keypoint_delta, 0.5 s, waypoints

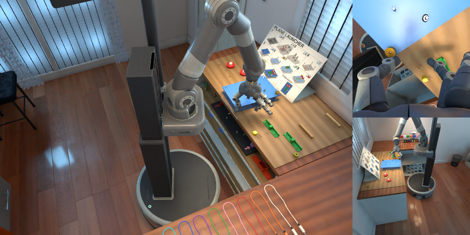R 338 1074 992, 3 100 -1, 95 -3 -31, 71, tips 0 -42 175, 30 125 157, 0 53 178, -30 125 157. Base. Camera 1955, -4 76 65, 100 5 0

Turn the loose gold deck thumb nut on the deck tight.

R482501529482500505518499494t500483501i500501500m500499500r500500500 B500500500
